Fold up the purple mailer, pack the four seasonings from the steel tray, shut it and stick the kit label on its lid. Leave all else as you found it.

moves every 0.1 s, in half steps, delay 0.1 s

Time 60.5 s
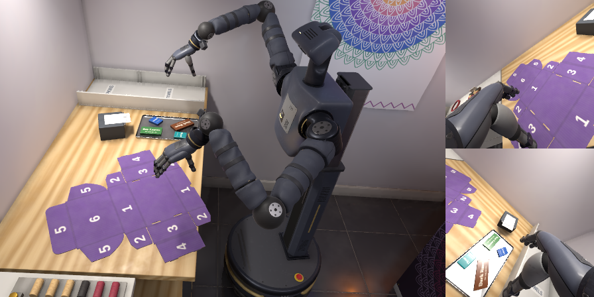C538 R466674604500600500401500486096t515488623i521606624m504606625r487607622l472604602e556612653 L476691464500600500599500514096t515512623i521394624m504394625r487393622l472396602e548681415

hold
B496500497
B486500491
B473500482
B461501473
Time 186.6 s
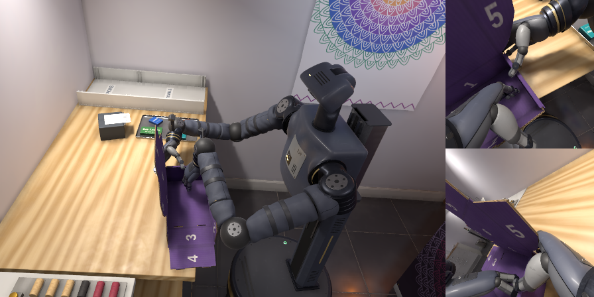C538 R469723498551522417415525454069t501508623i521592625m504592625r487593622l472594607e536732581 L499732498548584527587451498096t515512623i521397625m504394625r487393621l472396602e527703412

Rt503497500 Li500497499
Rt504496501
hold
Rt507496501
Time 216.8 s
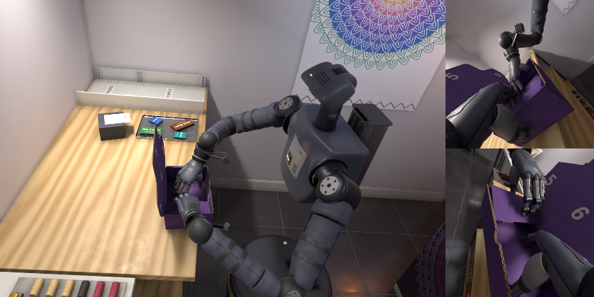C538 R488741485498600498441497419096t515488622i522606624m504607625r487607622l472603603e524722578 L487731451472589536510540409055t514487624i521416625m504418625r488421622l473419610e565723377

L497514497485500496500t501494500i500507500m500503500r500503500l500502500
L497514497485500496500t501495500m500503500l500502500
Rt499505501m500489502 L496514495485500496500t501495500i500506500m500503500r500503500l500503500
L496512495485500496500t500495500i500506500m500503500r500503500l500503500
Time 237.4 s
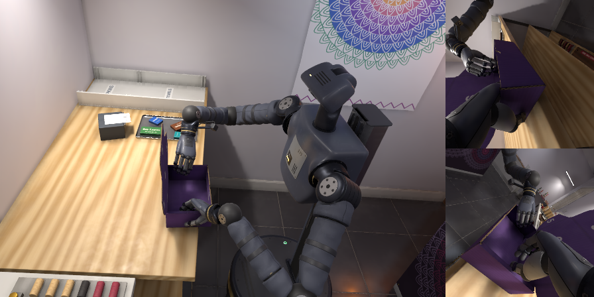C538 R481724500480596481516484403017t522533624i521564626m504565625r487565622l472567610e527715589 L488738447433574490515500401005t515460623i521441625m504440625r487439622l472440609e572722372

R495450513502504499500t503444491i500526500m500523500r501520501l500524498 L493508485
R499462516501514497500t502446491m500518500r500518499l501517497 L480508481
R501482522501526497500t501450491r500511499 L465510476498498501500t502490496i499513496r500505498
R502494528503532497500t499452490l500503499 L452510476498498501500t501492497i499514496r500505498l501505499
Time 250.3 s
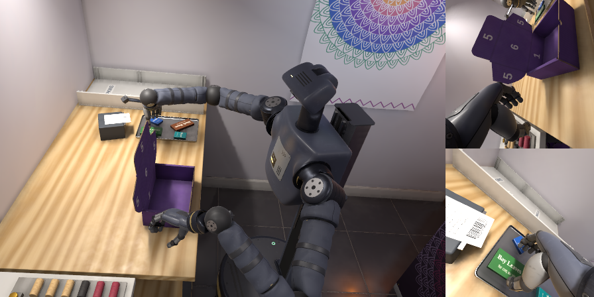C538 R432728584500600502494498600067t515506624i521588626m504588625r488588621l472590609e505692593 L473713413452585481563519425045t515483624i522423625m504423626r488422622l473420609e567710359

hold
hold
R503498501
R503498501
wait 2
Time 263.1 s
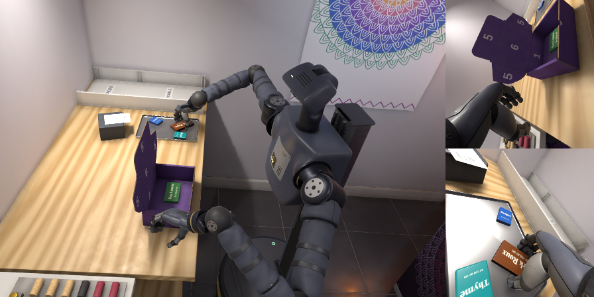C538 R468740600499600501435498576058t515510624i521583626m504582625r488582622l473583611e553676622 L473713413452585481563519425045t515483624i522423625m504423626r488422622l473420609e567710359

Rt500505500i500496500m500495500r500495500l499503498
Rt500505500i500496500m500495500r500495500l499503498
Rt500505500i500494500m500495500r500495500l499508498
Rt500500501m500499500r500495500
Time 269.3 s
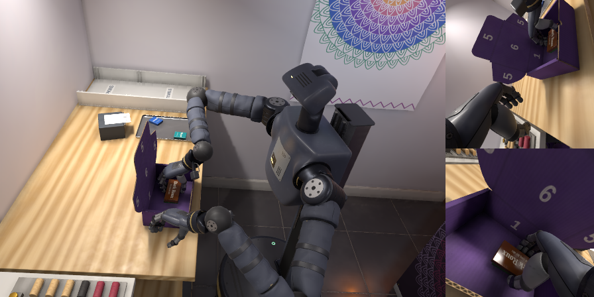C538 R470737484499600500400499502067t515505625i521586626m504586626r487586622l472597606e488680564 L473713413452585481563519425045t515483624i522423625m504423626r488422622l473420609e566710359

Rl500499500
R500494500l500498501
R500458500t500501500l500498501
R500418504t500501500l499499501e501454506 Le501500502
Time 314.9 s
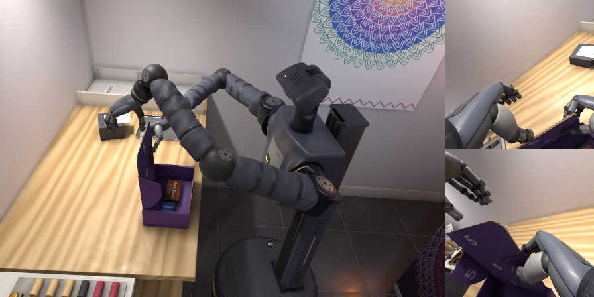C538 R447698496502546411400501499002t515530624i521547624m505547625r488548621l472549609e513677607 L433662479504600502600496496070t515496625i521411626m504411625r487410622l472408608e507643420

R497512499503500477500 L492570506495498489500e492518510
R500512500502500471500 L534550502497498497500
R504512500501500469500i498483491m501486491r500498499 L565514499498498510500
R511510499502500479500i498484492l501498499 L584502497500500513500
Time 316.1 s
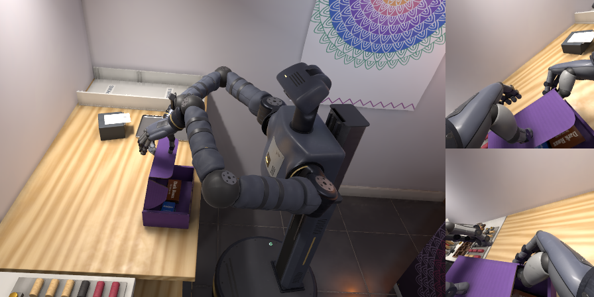C538 R452698495510546412401517498003t511525624i521541622m504546624r488550622l473551610e514675607 L459685480494600501600506498073t515498624i521411626m504411625r487410622l472408608e510648401

R509514500499502498500i499496498l499496499 L500532500499500503500
R509514500500502500500 L498528501500500504500t500502500
R511514499 L496526502t500499501
R509514500 L496520502t500497501
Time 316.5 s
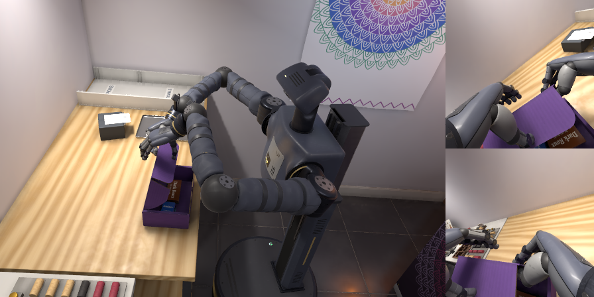C538 R453698495508546412401513498003t511525624i520540622m504546624r487550622l473552610e515676608 L460690480492600501600508499077t514503623i521411626m504411625r487410622l472408608e509650401

R504514500499500494500t507539484i499498499l498496498 Lt501495501
Lt501494501
Rt508540483i500498499m501487491r501495498 Lt501494501
R504514500499502494500t507535488m501489493r501496498l500497499 Lt501493501
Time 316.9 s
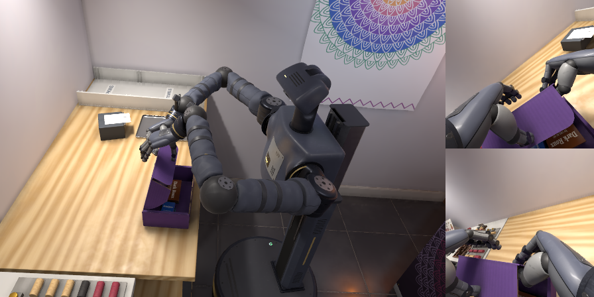C538 R454698495508546412401512497003t511525624i520541622m504546624r488550622l472552610e515676608 L460691480492600501600508499075t514501624i521411626m504411625r487410622l472408608e509651401

R512514501500500504500t503515497i500499500m500495497r500498499l499498500 L504504500499500498500t501493500
R521514503501498517500t500499500i499500500m501500500r500501500l500501500 L513504499499500494500t501493500
R524520509501492511500t499498500i499501501m500501500r500502500l500502500 L513500499499500494500t501493500
R518526516499486498500t499497500i500502501m500503500r500503500l499504500 L509498500t501493500
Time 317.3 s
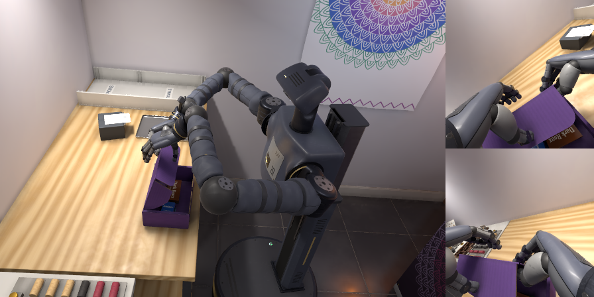C538 R456699496505547412400503496006t512524625i520543623m505547625r487552622l474553610e517677609 L462692479495600501600505499072t515498624i521411626m504411625r487410622l472408608e509651400

R510528526498488492500t499496499i500503500m500503499r500503500l500502500 L501498502499500498500t500493500
R508530532501492493500t501495499i500519501m500516499r499513500l497518500 L496500502
R508532541t503489499i500531499m500522500r499523499l498521499 Lt500493501
R505530550500502500500t504481499i500540496m500534499r501528498l499520499
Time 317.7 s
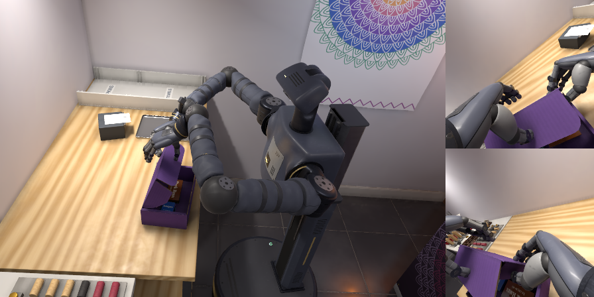C538 R459704501513547413401506488025t512517624i520555625m504560625r487563623l472565611e521677612 L463691479496600500600504499070t515495624i521411626m504411625r487410622l472408608e509651400

R497520561499504503500t503487500i501529498m500519500r502522498l500514499
R493512567t501497500i501510501m500510500r501509499l501509500 Lt500498500
R507506567500502500500t500506501i501499503m500501501r500500501 Lt500499500
R526502561i500496502l500504500 Lt499500500
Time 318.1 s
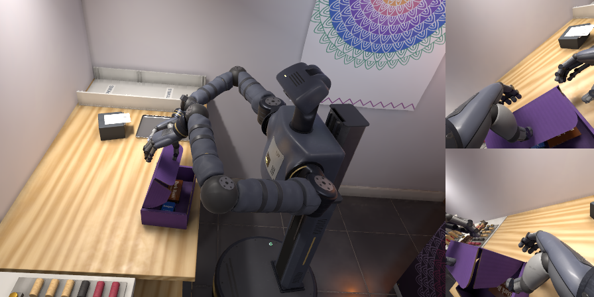C538 R459708517511547412401505491065t515505624i521587625m504585625r488587621l473584610e534678618 L463691479496600500600504499066t515492625i521411626m504411625r487410622l472408608e509651400

R501498550 Lt499501500
R452494540503498501500i500499500
R420498528504498500500t500501500 Lt500502500
R414504515505498498500 Lt500502500
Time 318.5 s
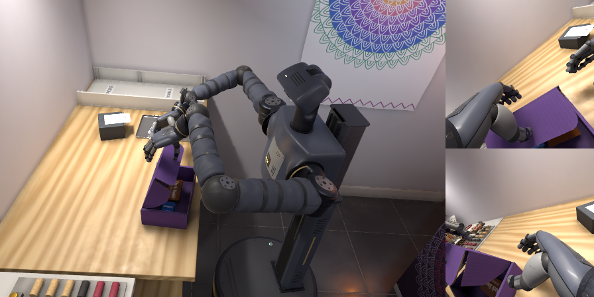C538 R452708526511548413401505490061t515509625i521584625m504585626r488585622l472587610e535678618 L463691479496600500600504499068t515494624i521411626m504411625r487410622l472408608e509651400

R428518487e436502475 Lt500502500
R446530454504500500500e430498468
R457538434
R460542428504500500500
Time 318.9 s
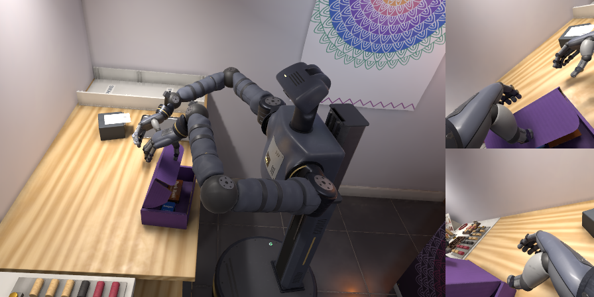C538 R439713518512550414401506489061t515509625i521584625m504585626r488585622l472587610e520678611 L463691479496600500600504499070t515496624i521411626m504411625r487410622l472408608e509651400

R468542426504500500500
R478538424504502500500
R488536420504502500500
R496534418504500500500e441466443 Le498504501
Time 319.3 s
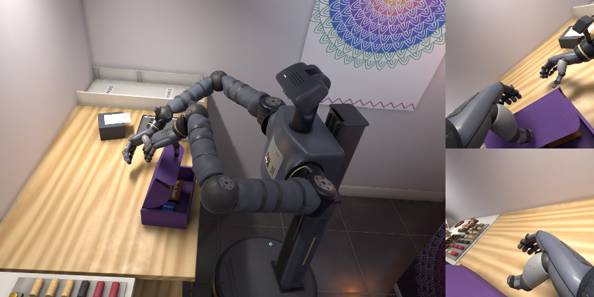C538 R434721504513553416401507490061t515509625i521584625m504585626r488585622l472587610e509679603 L463691479496600500600504499070t515496624i521411626m504411625r487410622l472408608e509651400

R500528428e444452440
R501522440502500499500e449426433 Le499500503
R503522450502500499500e451406417 Lt499499500
R511516462e463404414
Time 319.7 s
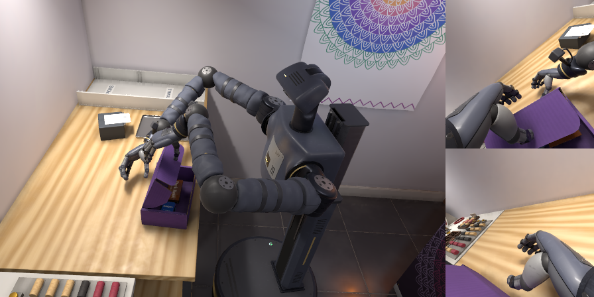C538 R434727488513554417401508489061t515509625i521584625m504585626r488585622l472587610e497668590 L463691479496600500600504499071t515496624i521411626m504411625r487410622l472408608e509650400

R523512474504500500500
R523510487
hold
hold
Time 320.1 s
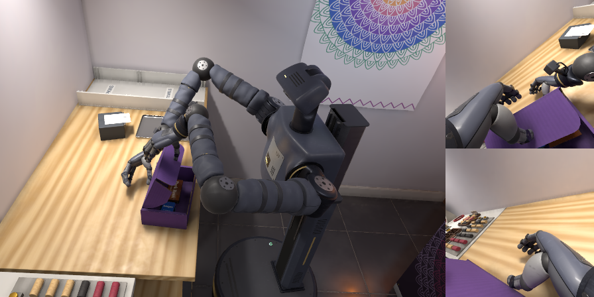C538 R438729483513555418401507489060t515510625i521584625m504585626r488585622l472587610e492652576 L463691479496600500600504499070t515496624i521411626m504411625r487410622l472408608e509651400

Lt499498501
hold
hold
R502502499
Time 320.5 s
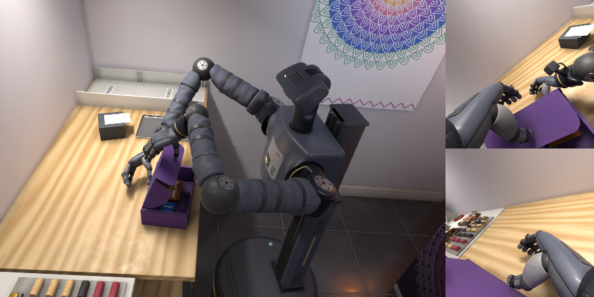C538 R438729484513555418401508489060t515510625i521584625m504585626r488585622l472587610e492652576 L463691479496600500600504499070t515496625i521411626m504411625r487410622l472408608e509651400

hold
R503500497t500498499
Lt500498500
hold
Rt501496500 Lt500498499
R501500502500502500500e500498500 L503506501
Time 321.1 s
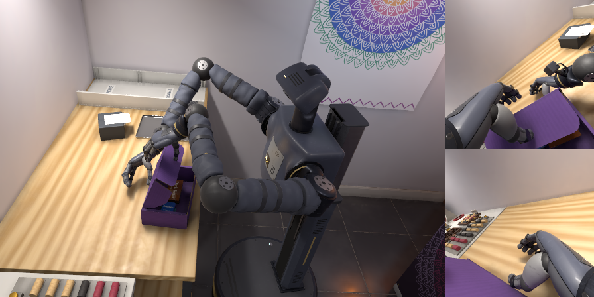C538 R438729483514556418401508489058t514511624i521584625m504585626r488585622l472587610e492652576 L463691479496600500600504499070t515496625i521411626m504411625r487410622l472408608e509651400

R504500509498508501500t501496500e505500511 L515518504500506500500
R509500516500512500500t501496500e510498517 L527530505500512500500
R508500512500510500500t501496500e508498514 L532538503500510504500
R502500505 L530542499500504509500
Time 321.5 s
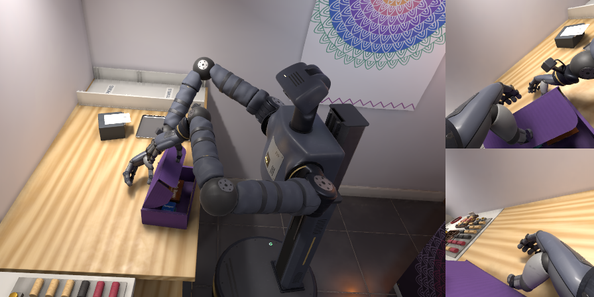C538 R439730485509555417400508494059t515510624i521584625m504585626r488585622l472587610e493652578 L467695480496600501600504494070t514495624i521411626m504411625r487410622l472408608e510653398

Rt500496500 L530546497501500511500t501499501
L526550499500500513500t501498501
Rt499496500 L524552500500500513500
L522552499500500513500t501495501e495520498
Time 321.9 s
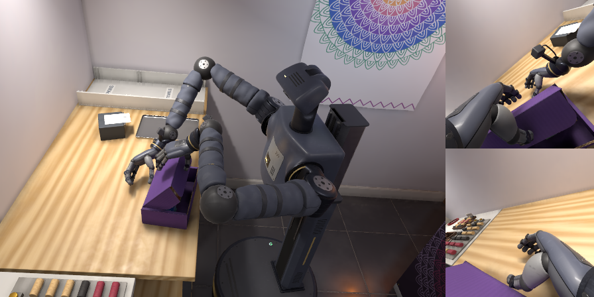C538 R439730486508555417400508496060t516510624i521584625m504585626r488585622l472587610e493653578 L473703480488599501599512493073t514499624i521411626m504411625r487410622l472408608e510656396

L514544498500500513500e496516500
Rt499496500 L509534500501500511500t502493501e495516502
L507526501501500506500t501492501
L507524501501500506500t502491501
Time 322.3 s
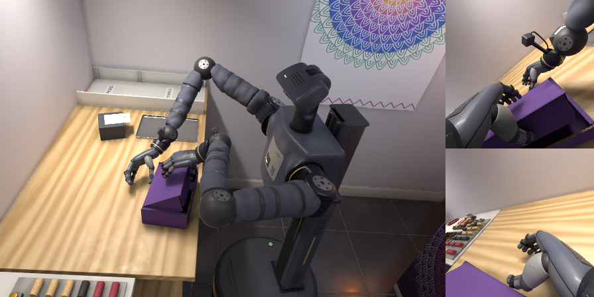C538 R439730486508555417400508496060t515509625i521584625m504585626r488585622l472587610e493653578 L477711479480598502598520493074t515499624i521411626m504411625r487410622l472408608e509659396

L505524502
L503522501500500504500t502492500
L504520500499500503500
L506520499498498496500t501493500
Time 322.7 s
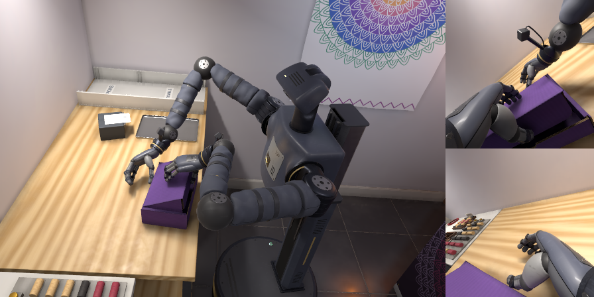C538 R439730486508555417400508496061t515509625i521584625m504585626r488585622l472587610e493653578 L479716479477597502597524493070t515495625i521411625m504411625r487410622l472408608e508663396

L509518500498498490500
Rt499497499 L509516500498500486500t501494500
L506512499499500487500m500504500
Lt500495500i500502500m500502500r500503500l501503501
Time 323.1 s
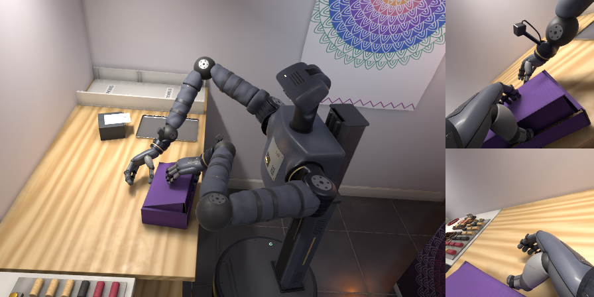C538 R439730486508555417400508496061t515509624i521584625m504585626r488585622l472587610e493653578 L481718479482598501598518493073t516495624i521408625m504406625r487410622l472408608e508664397

Lt500493500i500504500m500503500r500504500
Lt500489500i500507501m500505501
R499500503t499505500i500495500m500495500r500495500l500496500 L500506500499502494500t500488500l500499500
R491500509500504500500t500513500i500488500m500488499r500488500l500489500 L507510501500506485500t500493500i500504500m500504500r500499500
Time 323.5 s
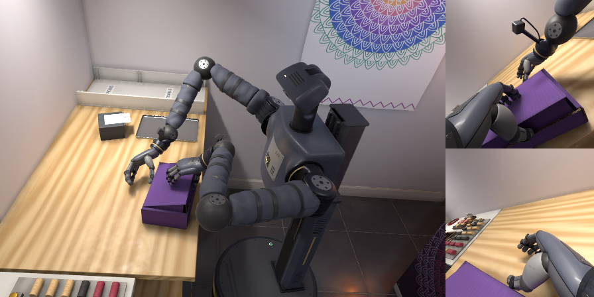C538 R439730486508555417400508495061t515509624i521584625m504585626r488585622l472587610e493653579 L482719479483599501598517493072t516494624i521409625m504405625r487412622l473411609e508664396

R484496523503508503500i500488500m500488499r500488500l500490499e506496508 L513514500497508475500t499501500i500501500m500503500r500496500l500496498e504498494
R482488552510508513500t500511500i500493500m500493500r500495499l500490499e524498538 L511518499496504471500t499508500i500497500m500502500r500494500l500494498
R486480579517506523500t501507499i500496499m500498500r500495499l500495500e539504561 L504516500497502475500
R489476591520504528500t500500501i500497500m500497500e551508573 L502512504498500481500
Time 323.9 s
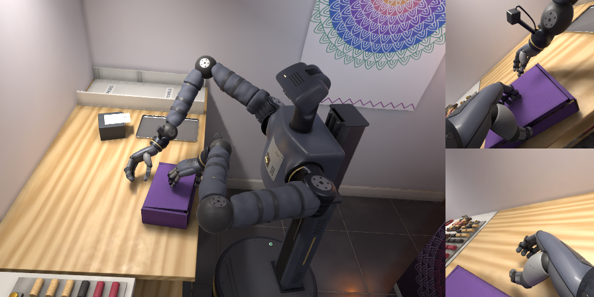C538 R436729492502558419400504500036t515521624i521572625m504573625r488573622l472575609e495652582 L484721479497600500599503490071t515494625i521409626m504406625r487409622l473409609e508664395

R489474591520502528500t500503500i500497500m500498500e555512572 L499506503499500487500
R486478590521502528500t501517496i500490498m500495499e554520565
R485478588521504528500t500506499i500498500m500499500e558522564 L500508500m501502501
R486478590520504528500t500495501i500503501e560526558
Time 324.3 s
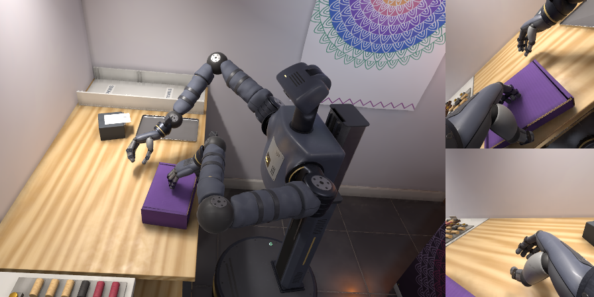C538 R432723515484570430402480502018t516533622i521564624m504569625r488570621l472572609e510656601 L484721479506600500599494490078t515499625i521406625m503405625r487407622l473405607e508664395

R486480590520502528500t499490502e559530552
R486482590521502528500e559532548 Lm501502502
R486480590522504529500e559534543 Lm501503502
R488478589521506528500e560538539
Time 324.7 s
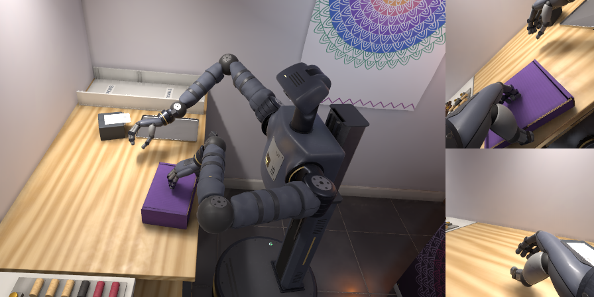C538 R429719535467574442409460500030t515525624i521569626m504569625r488570621l472572609e524663612 L484721479505600500599495490078t515499625i521406626m504406625r487407622l473405607e508664395

R488478589521504528500e556534531
R486480590521504528500e555538528 Lm501503501
R486482585521504526500e551544525
R488486574517504523500
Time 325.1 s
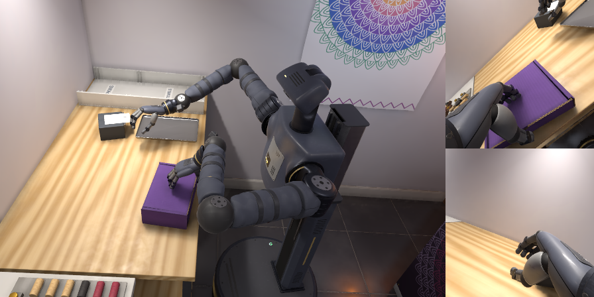C538 R426714555450574455419442495030t515524624i521569626m504569625r488570621l472572609e536671618 L484721479505600500599495490078t515499625i521406626m504406625r487407622l473405607e508664395

R490486564514504520500
R492488559513504518500 Lm502503501
R492488554512502517500
R491490552512502517500
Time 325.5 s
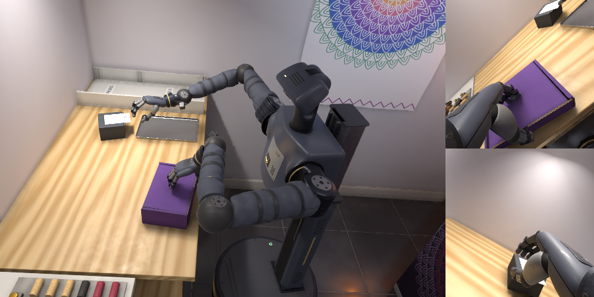C538 R423711568439570464427432490030t515524624i521569626m504569625r488570621l472572609e540676620 L484721479505600500599495490078t515499625i521406626m504406625r487407622l473405607e508664395

R492490550511502515500
R492490554512502517500
R489486562515502519500
R491490552514502516500
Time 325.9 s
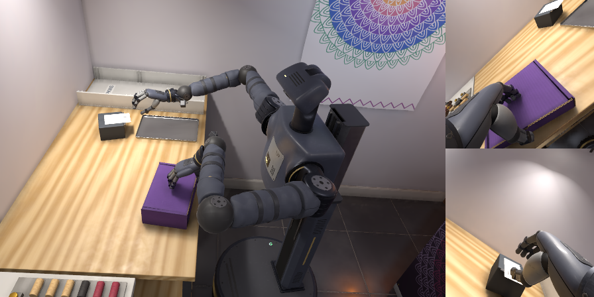C538 R421708580430565471436425485030t515524624i521569626m504569625r488570621l472572609e544677621 L484721479505600500599495490078t515499625i521406626m504406625r487407622l473405607e508664395

hold
R498500505
Lm501503500
hold
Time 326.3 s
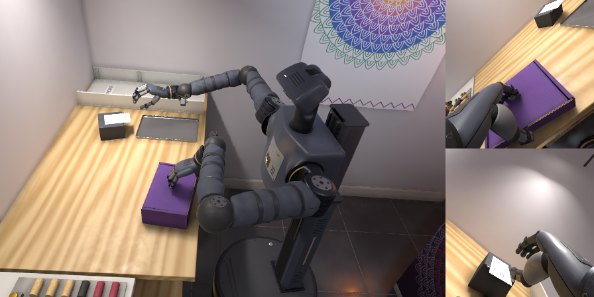C538 R420707587425562476441421481030t515524624i521569626m504569625r488570621l472572609e544678621 L484721479505600499599495490078t515499625i521406626m504406625r487407622l473405607e508664395

R493514499 L498494496t500493500i500508500m500509500r500507500l500508502
R482540495 L493464484499500498500t500489500i500511500m500513501r500511500l500511502
R474558492 L477450464501500502500t500490500i500511500m499512500r500511500l500512501
R472562491 L466464441502500504500t500490500i500511500m500512500r500511500l500508499
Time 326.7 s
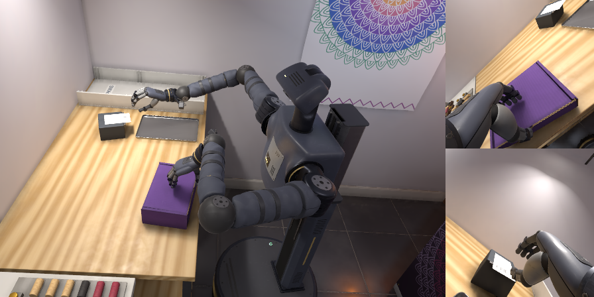C538 R418713587425562475441421481030t515524624i521569626m504569625r488570621l472572609e541677620 L483716477505600499599494490060t515491625i521416626m504417626r487415622l473416610e509662394

R470552487 L460480428501500506500t500490500i500511500m500505500r500511500l499508499
R466534487 L458486427501500506500t500491500i500505500m500505500r500505500l500504500
R466520489e461510483 L458486427501500506500t500497500i500504500m500504500r500504499l500503500e542500443
R470514492 L460486426501500506500i500501500m500501500
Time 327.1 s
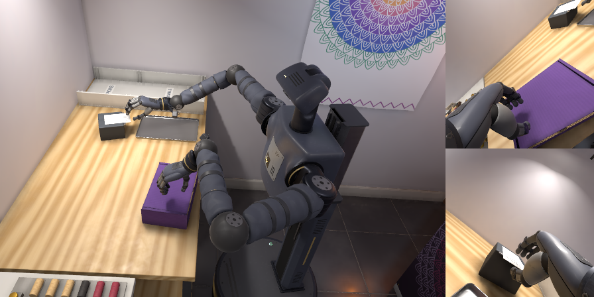C538 R410722584425562475441421481030t515524624i521569626m504569625r488570621l472572609e529675616 L474712461502600500599498490040t515480625i521426626m504426625r487426622l473424609e517662381

R482508495 L470490443501498506500t501494499i500506499m500502499
R491498495 L486496474t500498500i500501500m500501500
Lt500494499i500503500m500502500
Lt500501500i500498500m500500501
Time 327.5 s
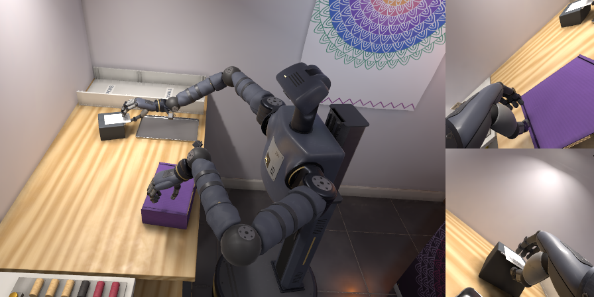C538 R407724583425562476441421481030t515524624i521569626m504569625r488570621l472572609e525677614 L469710452498600501600502490034t515477624i521430625m504428625r487428621l473425609e524663373

L501500502
hold
Lm500500499
L504500498
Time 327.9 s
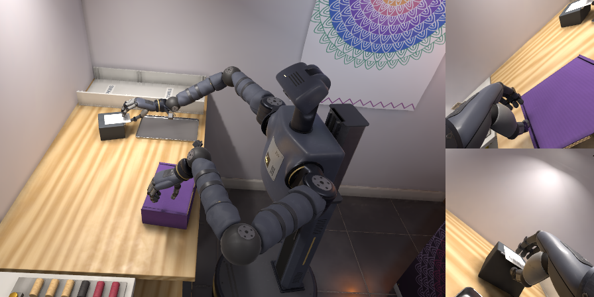C538 R407724583425562476441421481030t515524624i521569626m504569625r488570621l472572609e525677614 L469710452498600501600502490035t515478624i521428625m504428626r487428621l473425609e524662373

R501500502
hold
L500498500
hold
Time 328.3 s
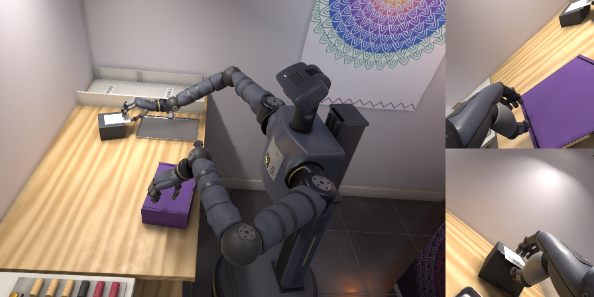C538 R407724583425562476441421481030t515524624i521569626m504569625r488570621l472572609e525677614 L469710452498600500600502490035t515478624i521428625m504428625r487428621l473425609e524662373

Rt500504500i500495500m500497500r500497500l500496500 L500500500
Rt500505500i500494500m500496500r500496500l500495500
Rt500505500i500494500m500496500r500496500l500495500
Rt500504500i500494500m500496500r500496500l500495500
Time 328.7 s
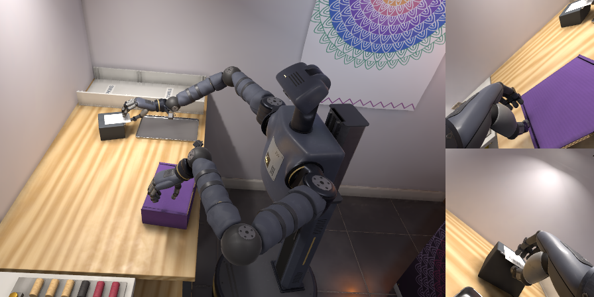C538 R407724583425562476441421481021t515529624i521564626m504566625r488566621l472567609e525677614 L469710452498600500600502490035t515478624i521428625m504428625r487428621l473425609e524662373

Rt500504500i500494500m500496500r500496500l500494500
Ri500494499m500496500r500496500l500494500
Rt500504500i500494499m500496500r500496500l500494500
Rt500504500i500495500m500496500r500496500l500494500
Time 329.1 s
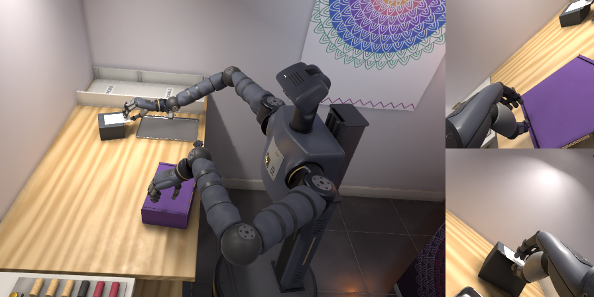C538 R407724583425562476441421481012t515532624i521557625m504561625r488562621l472561609e525677614 L469710452498600500600502490035t515478624i521428625m504428625r487428621l473425609e524662373

Rt500504500i500496500m500496500r500496500l500494500
Rt500504500i500495500m500495500r500496500l500495500
Rt500504500m500495500r500496500
Rt500505500i500500499m500495500r500496500
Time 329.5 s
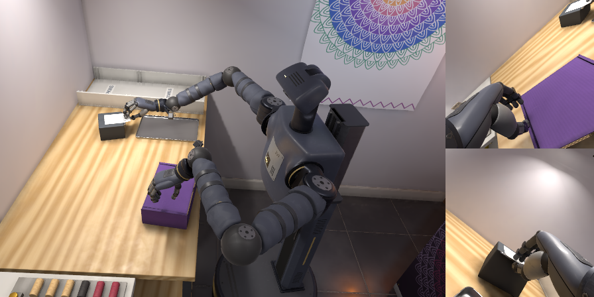C538 R407724583425562476441421481003t515536625i521553626m504555625r488556621l472554610e525677614 L469710452498600500600502490035t515478624i521428625m504428625r487428621l473425609e524662373

Rt500501499i500499499m500498500r500495500l500498500
Rt500505498i500494498m500500499r500493500l500496500
Rt501509497i500492498m500499499
Rt501512496i499491497m500498499r500499499
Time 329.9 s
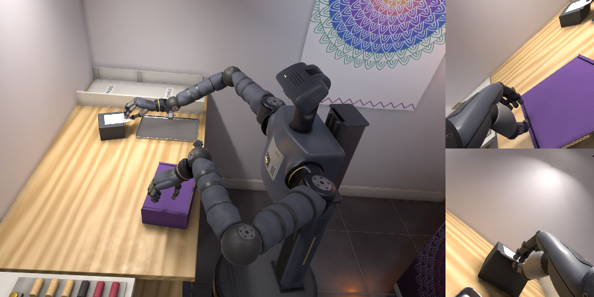C538 R407723583425562476441421481001t515537624i521552626m504554625r488551622l472551610e525677614 L469710452498600500600502490035t515478624i521428625m504428625r487428621l473425609e524662373

R503498501r500498499
R511486504500500500500
R521466508
R534436511m500498499r501497499
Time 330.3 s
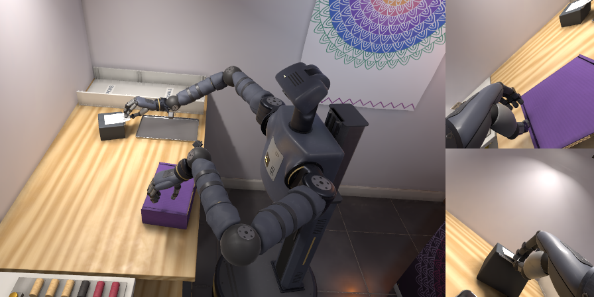C538 R408720584425562476441421481000t515540623i521551625m504553625r487550622l473549610e528677616 L469710452498600501600502490035t515478624i521428625m504428625r487428621l473425609e524662373

R536414508
R539414493500496500500t501507498
R542428476498490501500
R545454453498482501500
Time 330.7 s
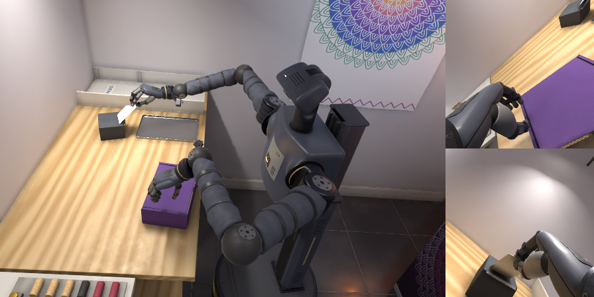C538 R417703583426561473442421479000t515540623i521551625m504553625r488548621l473549610e542677620 L469710452498600501600502490035t515478624i521428625m504428625r487428621l473425609e524662373

R546478433496476502500
R546494422496472502500
R547502419497472503500
R546502417497472503500
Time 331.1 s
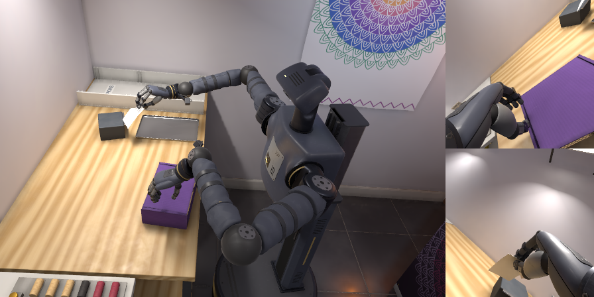C538 R427700568431560460447420472000t515540624i521551625m504553625r488548621l473549610e545677621 L469710452498600500600502490035t515478624i521428625m504428625r487428621l473425609e524662373

R546500417496472502500
R546502417496472502500
R545502420496472502500
R545500420496472502500
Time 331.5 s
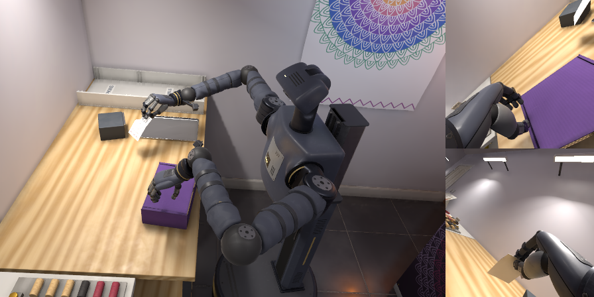C538 R437700550439557445456418463000t515540624i521551625m504553625r488548621l473549610e545677621 L469710452498600500600502490035t515478624i521428625m504428625r487428621l473425609e524662373

R545500420499472503500
R544502418499472503500
R544500418496472502500
R544500418496472502500t502508497m500497498e465490490
